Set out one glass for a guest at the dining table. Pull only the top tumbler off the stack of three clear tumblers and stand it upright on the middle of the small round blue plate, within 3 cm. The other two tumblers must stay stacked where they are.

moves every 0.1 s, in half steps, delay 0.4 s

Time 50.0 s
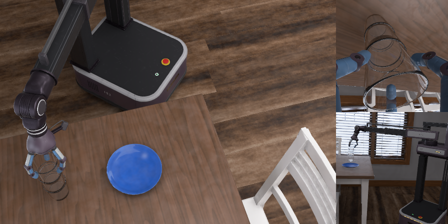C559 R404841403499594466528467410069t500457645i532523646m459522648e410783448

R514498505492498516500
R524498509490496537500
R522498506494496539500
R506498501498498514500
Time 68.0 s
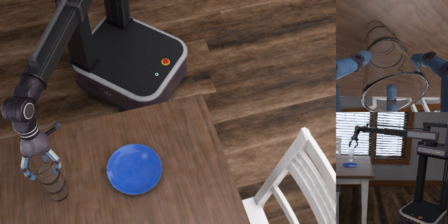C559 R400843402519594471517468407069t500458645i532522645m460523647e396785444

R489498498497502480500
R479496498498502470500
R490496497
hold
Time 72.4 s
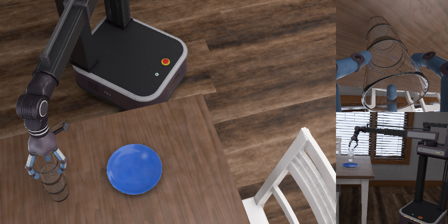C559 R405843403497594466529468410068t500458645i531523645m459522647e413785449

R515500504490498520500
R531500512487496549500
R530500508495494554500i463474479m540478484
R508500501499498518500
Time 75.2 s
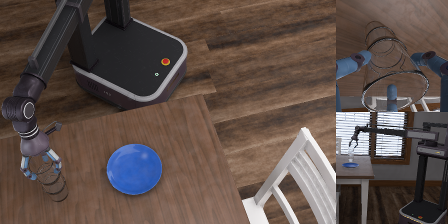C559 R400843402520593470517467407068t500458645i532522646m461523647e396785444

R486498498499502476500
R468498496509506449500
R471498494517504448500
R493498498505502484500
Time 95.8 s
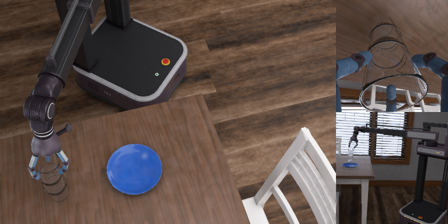C559 R403843403501595468527469409068t500459645i530523644m459522647e406785447

R531504509493492558500m539474483
hold
R496502498499500496500
R475500496503506460500
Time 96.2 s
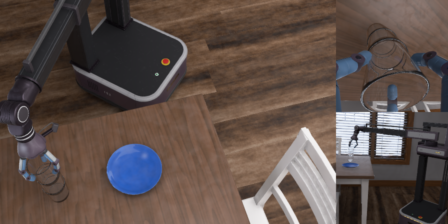C559 R402843403510595469523468408068t500459645i532522645m461523647e403785446

R465500493517508445500
R480502493514504465500
R500502497497500502500
R523504508487494537500
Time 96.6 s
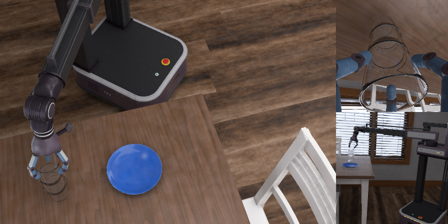C559 R403843403501595468527469409068t500459645i531523644m459522647e406785447

R533504508493492558500
R520504503500494540500
R496500498499500496500
R475500496505506459500
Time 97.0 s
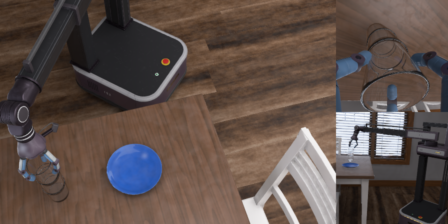C559 R401843403514594470521468408068t500458645i532522645m460522647e402785446

R465500493517508445500i467474482m542476482
R480502493514504465500
R500502497497500502500
R523504508487496537500i464475481m539474483
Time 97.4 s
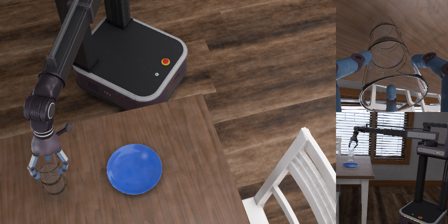C559 R403843403501595468527469409068t500459645i531523644m459522647e406785447

R533504508493492558500
R520502503
R496500498498500497500
R475500496502506459500
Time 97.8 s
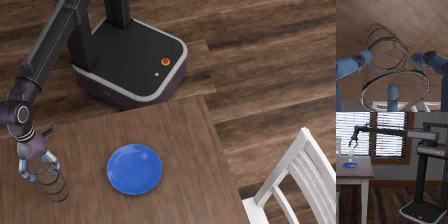C559 R401843403514595471521468407068t500459645i533522645m461523647e402785446

R467500492514508445500
hold
R500502497498498504500
R523502508488494538500
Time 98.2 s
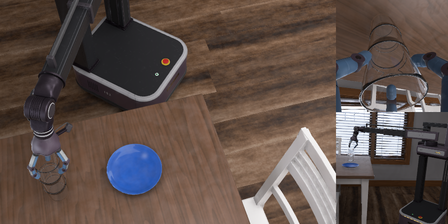C559 R403843403501595468527469409068t500459645i531523644m460522647e406785447

R533504508493492558500
R520502503498496538500
R496500498499500496500
R476500495503504460500
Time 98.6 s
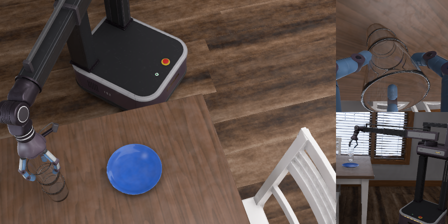C559 R401843403514595471521468408068t500459645i532522645m461523647e403785446

R467500492514508445500
R480502493514504465500
R500502497497500502500
R525502507487494537500
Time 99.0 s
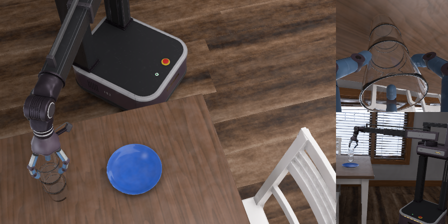C559 R403843403501595468527469409068t500459645i531523644m460522647e406785447

R533504508491492556500
hold
R498500497498500497500
R476500495503506460500
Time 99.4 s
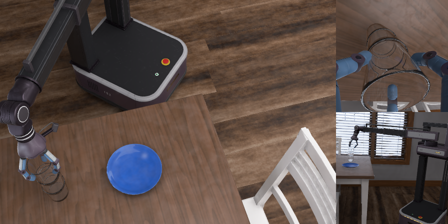C559 R401843403514595470521468407068t500459645i532522645m461523647e403785446

R467500492516508444500
R480500493514504465500
R500502497497498502500
R524502505487494537500m538473483
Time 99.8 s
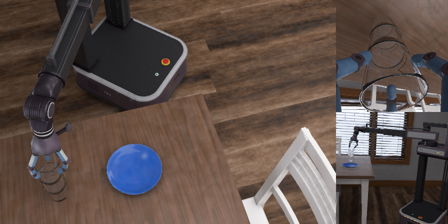C559 R403843403501595468527469409068t500459645i531523644m460522647e406785447

R532502506493492558500
R521502502498496538500
R499500498498500497500
R476500495502506459500i466475482m541475482
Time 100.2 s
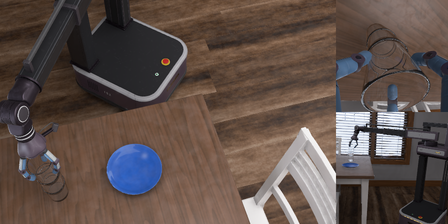C559 R402843403510595469523468408068t500459645i532523645m461523647e403785446

R467500492514508445500
R481502491514504465500
R500502497497498502500
R522502506487494537500
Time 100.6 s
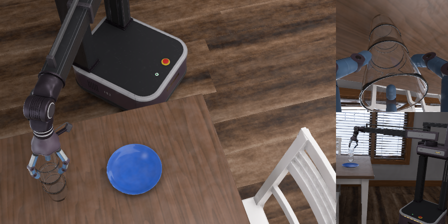C559 R403843403501595468527469409068t500459645i531523644m459522647e406785447

R532502506491492556500
R521502502
R500500497498500497500
R483498497496504471500
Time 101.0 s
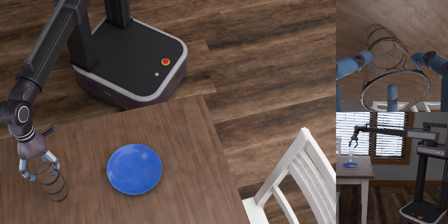C559 R401843403514595471521468407068t500459645i532522645m461523647e402785446

R485498496498502474500
R496498498499500488500
R500500497
hold
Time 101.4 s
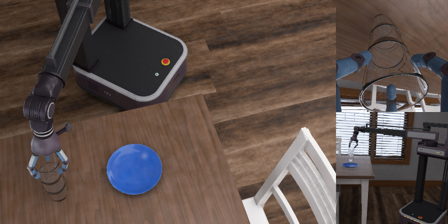C559 R403843403500595468527469409068t500459645i531523645m460522647e407785447

hold
R495498496497502490500
R488496494499502478500
R484496492506502471500
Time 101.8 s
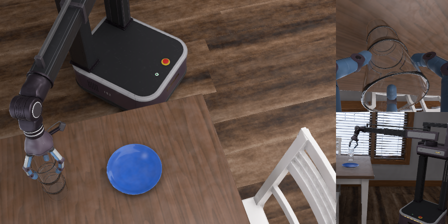C559 R402843403508594468524467409068t500459645i532523645m460522647e404785447

R487496492509502476500
R503498498498500501500
R521498505484498529500
R533500508485494551500
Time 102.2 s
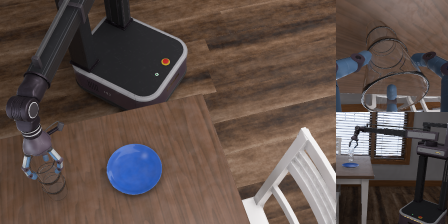C559 R401843403515594469520466408068t500458645i532523645m460522647e397785445

R530498503492494553500
R510498500496498518500
R488496497497502475500
R468498494507506448500
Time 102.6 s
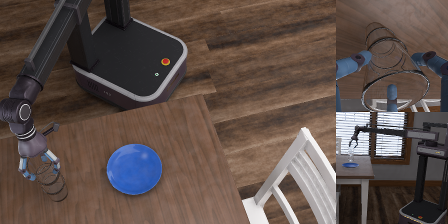C559 R403843403506594467524466409068t500459645i532523645m460522647e405785448

R470496490515504449500
R494498495504500482500
R514498502488498521500
R533500511487494549500
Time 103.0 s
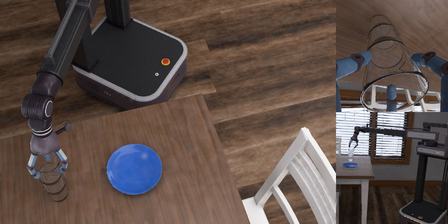C559 R402843403505594466524466409068t500458645i532522645m460522647e403785447

R532500506492494553500
R510498500496498518500
R486496498497502475500
R468498494508506450500
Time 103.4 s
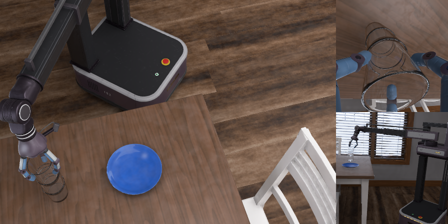C559 R402843403510594467522466409068t500458645i532523645m460522647e405785448

R471498491515506449500
R494498495505502484500
R514498502488498521500
R533500511487494549500
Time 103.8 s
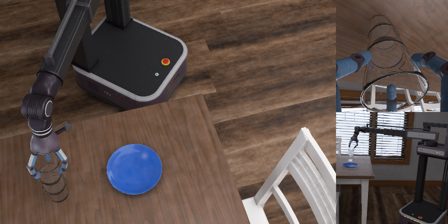C559 R402843403506594466525465409068t500458645i532522645m460522647e403785447

R530500508493494552500
R510498500497498517500
R488496497498502474500
R468498494508504450500
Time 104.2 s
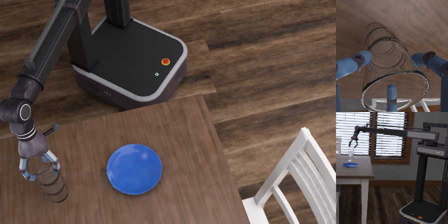C559 R402843403510594467522465409068t500458645i532523645m460522647e405785448

R471498491515504449500
R492498496505502484500
R515498504488498521500
R533500511487494549500
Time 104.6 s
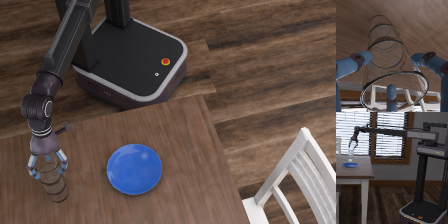C559 R402843403510594467522466409068t500458645i532522645m460522647e402785447

R530500508492494553500
R508500501496498518500
R486498498497502475500
R468498494508506450500
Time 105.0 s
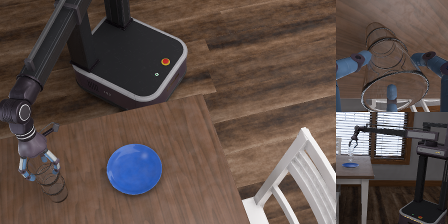C559 R402843403510594467522466409068t500458645i532522645m460522647e405785448

R471498491517506448500
R492498496505502484500
R515498504488498521500
R533500511487494549500
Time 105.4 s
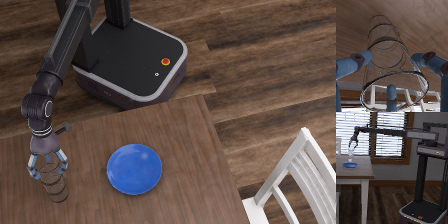C559 R402843403506594466525465410068t500458645i532522645m460522647e403785447

R530500508495494554500
R510498500499498518500
R486496498499502476500
R468498494507506448500
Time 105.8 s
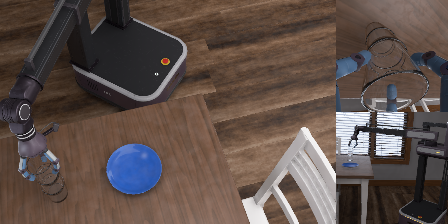C559 R403843403506594466524466409068t500458645i532522645m460522647e405785448

R470498492515504449500
R493498498505500484500
R515498504489498523500
R533500511487496549500
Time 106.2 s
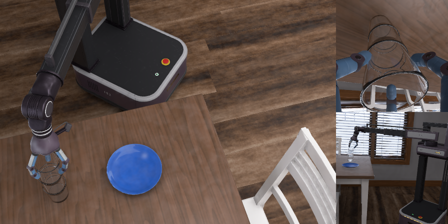C559 R402843403510594467522466409068t500458645i532522645m460522647e403785447

R530500508493494552500
R508500501497498517500
R486498498497502475500
R469498495508506450500
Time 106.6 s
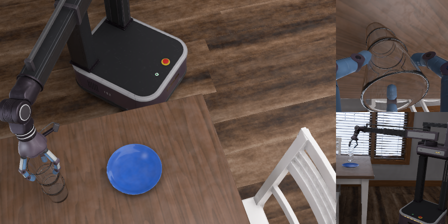C559 R403843403506594466525466409068t500458645i532522645m460522647e406785448

R471498491515506449500
R491498494505500484500
R515498504488498521500
R531500512487494549500
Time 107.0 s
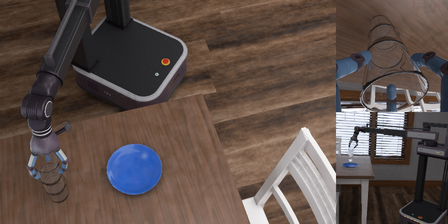C559 R402843403506594466525465409068t500458645i532522645m460522647e403785447

R530500508493494552500
R508500501497498517500
R488498497498502477500
R468498494508506450500
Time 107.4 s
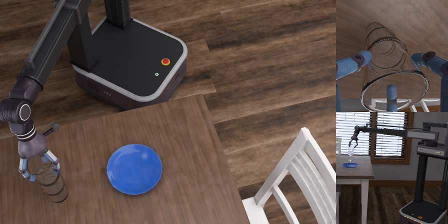C559 R402843403510594467522465409068t500458645i532522645m460522647e405785448

R471498491515506449500
R492498496504502482500
R515498504488498521500
R533500511487494549500i464475480m540475483
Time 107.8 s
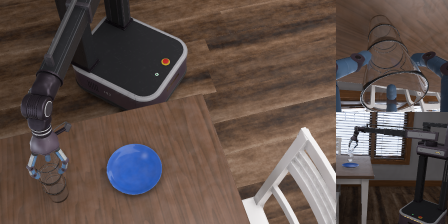C559 R402843403505594466525466409068t500458645i532522645m460522647e403785447

R530500508495494554500
R510500503499498518500
R487498499499502476500
R469498495508506450500
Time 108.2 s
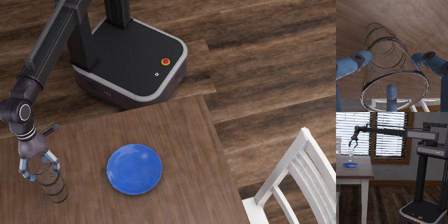C559 R403843403506594466524466409068t500458645i532522645m460522647e405785448

R471498491515504449500
R492500496505500484500
R514500505491498521500
R531500512487496549500
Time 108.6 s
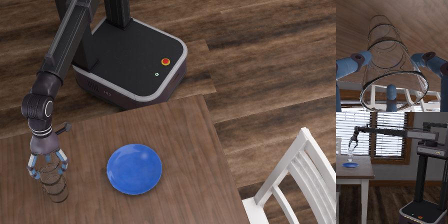C559 R402843403510594467522465409068t500458645i531523645m460522647e403785447

R530500508495494554500
R511498502499498518500
R489496498497502480500
R479496498498502470500
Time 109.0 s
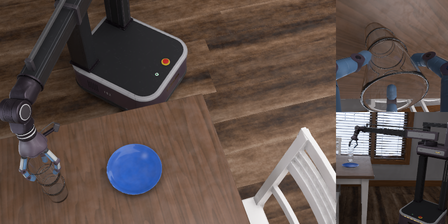C559 R402843402511594467522465409068t500458645i531522645m460522647e405785448

hold
R502500499499500496500
hold
hold
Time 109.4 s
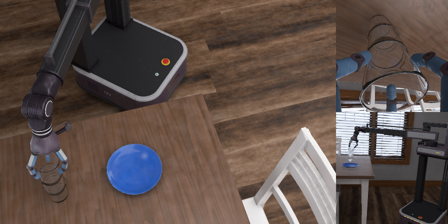C559 R403842403504593464525465410068t500458645i531523645m460522647e405785449

hold
R501498502
hold
R500496500
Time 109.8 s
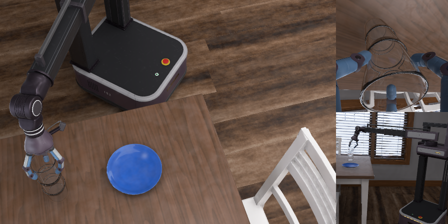C559 R402842402508593464523463410068t500458645i531522645m460522647e404785449

R500490500
R500486500
hold
hold
hold
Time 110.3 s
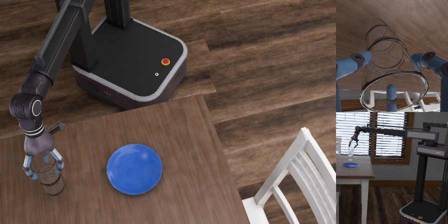C559 R402842402508593464523463410068t500458645i531522645m460522647e404785449

hold
R501490502e500490497
R501474502i465475480m541477482e500474497
R501458502503500500500e499460498
R500450500e499452498
R500456500e499458498
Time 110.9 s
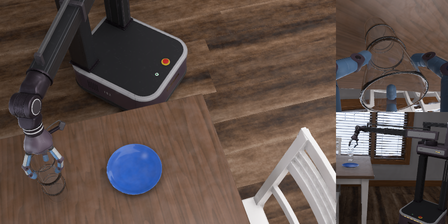C559 R402841402508593464523463410068t500458645i531522645m460522647e404783449

R500474500
hold
hold
R523500508
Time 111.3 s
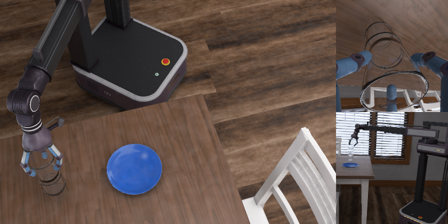C559 R402833402508593465524464410068t500458645i531522645m460522647e404775448

R548500515
R581502523503502500500
R599504527507506502500
R610506531510512503500
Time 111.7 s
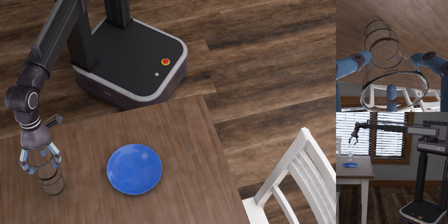C559 R403831403508593465523464410068t500458645i531522645m460522647e405774448

R611506530510518503500
R611506530511520505500
R611506530511520505500
R611506530510514503500
